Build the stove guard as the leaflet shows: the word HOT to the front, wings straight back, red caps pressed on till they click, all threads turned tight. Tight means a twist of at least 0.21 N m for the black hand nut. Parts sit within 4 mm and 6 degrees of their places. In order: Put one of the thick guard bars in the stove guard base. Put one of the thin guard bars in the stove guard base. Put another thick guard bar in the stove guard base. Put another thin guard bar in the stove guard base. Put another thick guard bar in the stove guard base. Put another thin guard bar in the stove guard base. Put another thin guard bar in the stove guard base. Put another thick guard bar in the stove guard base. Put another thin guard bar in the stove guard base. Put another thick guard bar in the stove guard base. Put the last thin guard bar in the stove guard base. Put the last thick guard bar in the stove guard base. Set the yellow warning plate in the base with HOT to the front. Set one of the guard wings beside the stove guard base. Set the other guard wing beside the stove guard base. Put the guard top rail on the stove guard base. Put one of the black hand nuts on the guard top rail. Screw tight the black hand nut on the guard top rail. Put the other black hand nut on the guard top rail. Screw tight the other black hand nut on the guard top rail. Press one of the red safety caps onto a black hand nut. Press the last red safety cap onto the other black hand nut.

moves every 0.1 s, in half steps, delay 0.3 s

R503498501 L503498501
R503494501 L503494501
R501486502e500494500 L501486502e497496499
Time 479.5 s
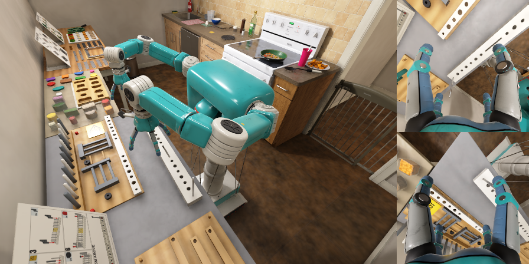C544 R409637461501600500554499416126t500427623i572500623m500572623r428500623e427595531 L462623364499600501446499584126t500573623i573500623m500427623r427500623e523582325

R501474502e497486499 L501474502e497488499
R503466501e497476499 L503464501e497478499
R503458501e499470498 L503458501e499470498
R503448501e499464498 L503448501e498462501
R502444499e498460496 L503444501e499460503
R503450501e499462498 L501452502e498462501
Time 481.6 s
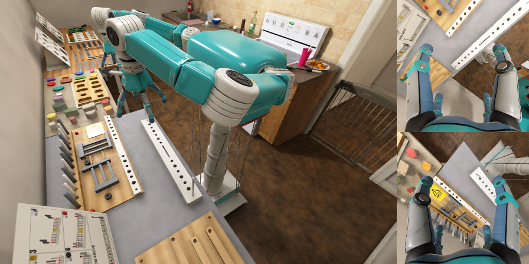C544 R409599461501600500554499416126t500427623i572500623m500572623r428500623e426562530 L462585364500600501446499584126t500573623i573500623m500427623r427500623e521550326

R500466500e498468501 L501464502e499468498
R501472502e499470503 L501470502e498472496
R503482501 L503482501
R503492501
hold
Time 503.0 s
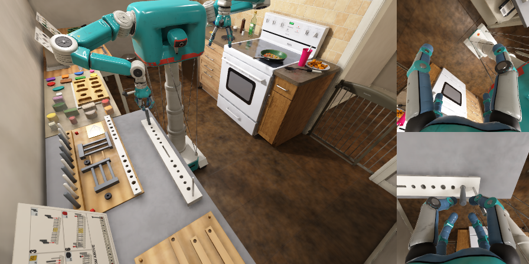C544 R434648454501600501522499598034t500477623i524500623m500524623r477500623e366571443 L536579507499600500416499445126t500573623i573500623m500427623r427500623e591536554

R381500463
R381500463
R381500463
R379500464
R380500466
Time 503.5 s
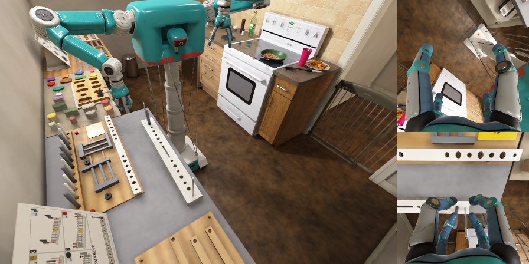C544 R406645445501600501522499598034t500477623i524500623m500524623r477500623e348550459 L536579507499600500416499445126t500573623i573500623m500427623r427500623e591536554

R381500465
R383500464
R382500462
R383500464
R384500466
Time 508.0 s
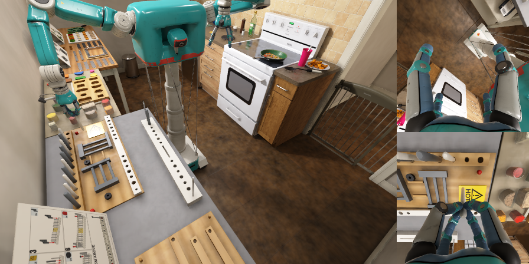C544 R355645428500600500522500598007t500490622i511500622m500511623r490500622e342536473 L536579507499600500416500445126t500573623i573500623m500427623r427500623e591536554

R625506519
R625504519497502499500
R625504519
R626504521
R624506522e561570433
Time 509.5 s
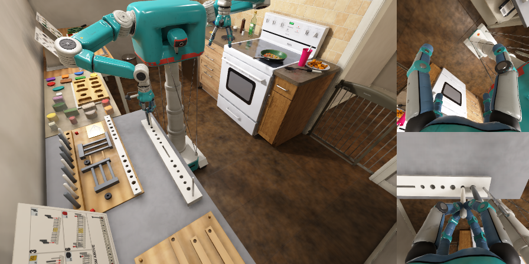C544 R440652447500600500522500598006t500491622i511500622m500511623r490500622e372574441 L536579507499600500416499445126t500573623i573500623m500427623r427500623e591536554

hold
hold
R498506501
R497516499
R497522499
R498526501
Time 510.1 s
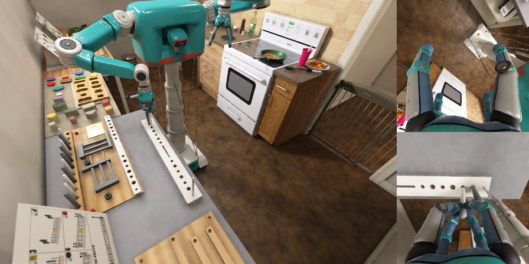C544 R440652447500600500522500598006t500491622i511500622m500511623r490500622e372574441 L536579507499600500416499445126t500573623i573500623m500427623r427500623e591536554

R501528502
R500526500500500500500
R498514501
R499502503
R499500503t500511494i488499494m500484491r512499494
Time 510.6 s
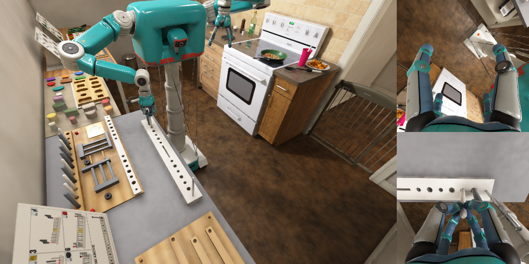C544 R440658447500600500522500598006t500491622i511500622m500511623r490500622e372578441 L536579507499600500416499445126t500573623i573500623m500427623r427500623e591536554

hold
Rt500508495i491499495m500488493r509499495
Rt500503498i497500498m500496498r503500498
Rt500499500i501500500m500501500r499500500
Rt500498500i502500500m500502500r498500500
Rt500497500i503500500m500503500r497500500
Rt500496500i504500500m500504500r496500500
Rt500489500i511500500m500510500r489500500
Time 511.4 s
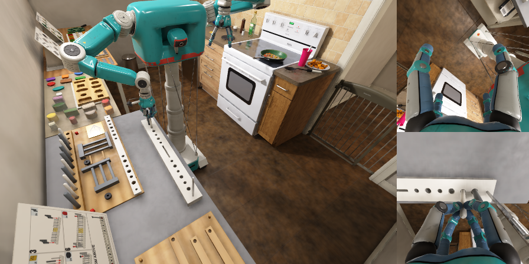C544 R440660447500600500522500598008t500490622i511500622m500512623r489500622e373580441 L536579507499600500416499445126t500573623i573500623m500427623r427500623e591536554

Ri509500501r490500501
Ri507500501m500507500
Rt500497501
hold
Rr499500500
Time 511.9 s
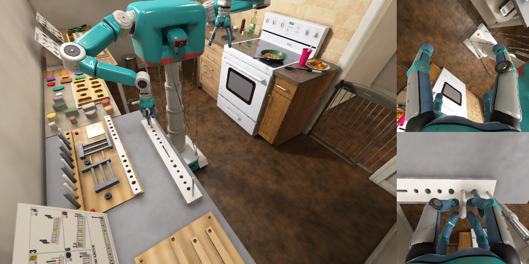C544 R440661447500600500522500598023t500481623i518500622m500518623r482500622e373580441 L536579507499600500416499445126t500573623i573500623m500427623r427500623e591536554

R498492501i501500500
R498474501
R498454501
R488438496
R470432486e468438507
R431454470
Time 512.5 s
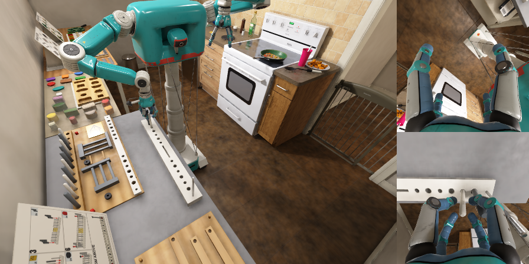C544 R440658447500600500522500598033t500476623i523500623m500523623r477500623e372579441 L536579507499600500416499445126t500573623i573500623m500427623r427500623e591536554

R396482454 L499496503
R381494448
R380496446
R380496446
R380496446501500502500
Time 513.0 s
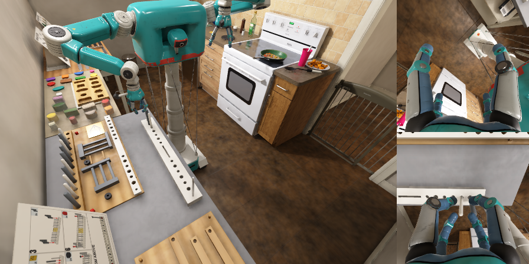C544 R426646440500600500522500598033t500477623i524500623m500523623r477500623e360563447 L536579507499600500416499445126t500573623i573500623m500427623r427500623e591536554

R380496446
R380498446500498500500
R380498446
R383496447
R383496447
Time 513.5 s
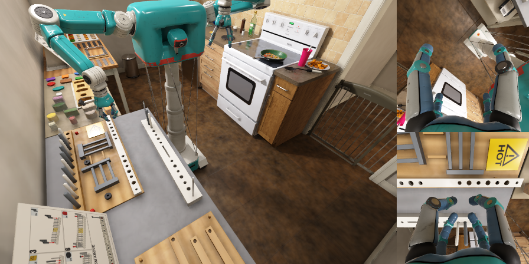C544 R393646424500600501522500597033t500477623i524500623m500523623r477500623e347550460 L536579507499600500416499445126t500573623i573500623m500427623r427500623e591536554

R383496447
R388502449
R399508455
R427518465
R458522478
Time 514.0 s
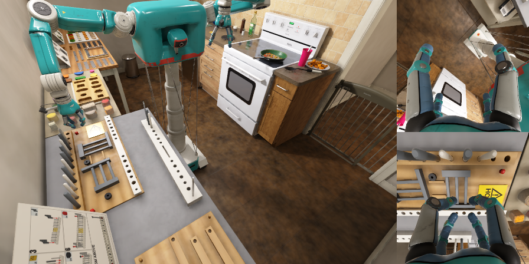C544 R364646410500600500522500598033t500477623i524500623m500523623r477500623e345548464 L536579507499600500416499445126t500573623i573500623m500427623r427500623e591536554

R483514490
R495502498
hold
hold
hold
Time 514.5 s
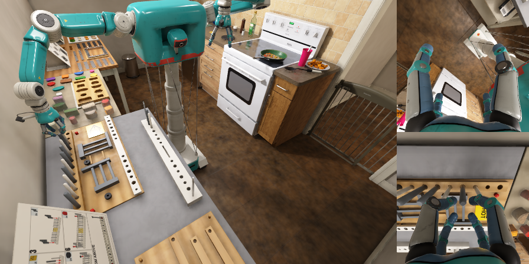C544 R344650400500600500522500598033t500477623i524500623m500523623r477500623e346556460 L536579507499600500416499445126t500573623i573500623m500427623r427500623e591536554

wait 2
R500516500t500509499i492500500m500492500r508500500
R498532501t500512499i488500500m500489500r511500500e509520485
R499538503502500499500t500504499i496500499m500497499r503500499
R500532500t500506498i491500496m500491496r509500496
R499520503t500501500i497500500m500497500r503500500
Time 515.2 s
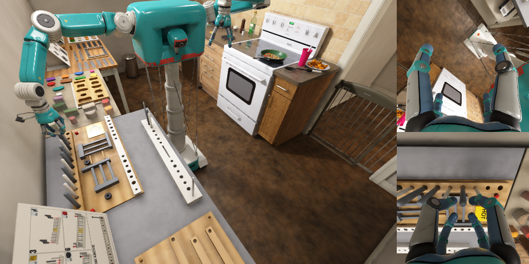C544 R344652400500600500522500598030t500478623i523500623m500522623r478500623e346557460 L536579507499600500416499445126t500573623i573500623m500427623r427500623e591536554

Rt500505498i492500497m500492497r508500497
Rt500509495i486500493m500487493r513500493
Rt500513493i481500489m500482489r518500489
hold
Rt500511494i483500490
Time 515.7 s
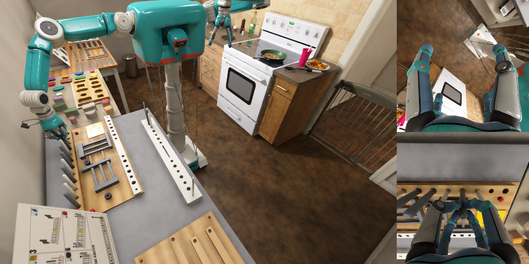C544 R344659400500600501522500598013t500487622i513500622m500513622r487500622e348561457 L536579507499600500416499445126t500573623i573500623m500427623r427500623e591536554

hold
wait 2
R500478500
R500456500
R502438504
R508434508
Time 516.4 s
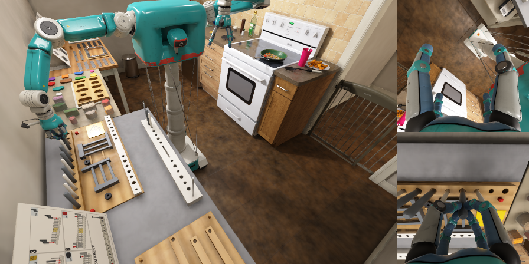C544 R343659400500600501522499598010t500488621i512500621m500512621r488500621e348561457 L536579507499600500416499445126t500573623i573500623m500427623r427500623e591536554

R541452526
R577476544
R602492548
R612500546
R615504543
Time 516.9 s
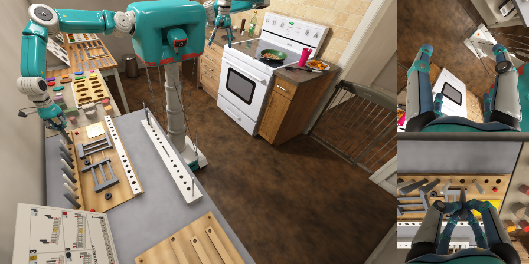C544 R350645404500600500522500598010t500488621i512500621m500512621r488500621e346550462 L536579507500600500416500445126t500573623i573500623m500427623r427500623e591536554

R618506539
R619506537
R619504537
R619504537
R619504537499502498500
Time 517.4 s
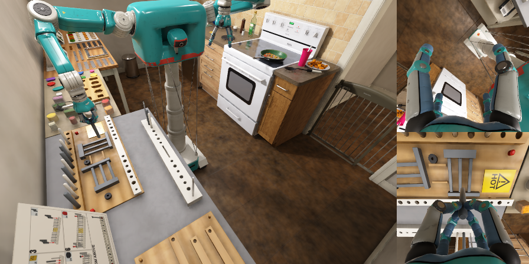C544 R381646416500600501521499598010t500488621i512500621m500512621r488500621e346548462 L536579507500600500416500445126t500573623i573500623m500427623r427500623e591536554

R618504538e542544454
R618504538e555544449
R616506538500500500500
R612506540
R599506541
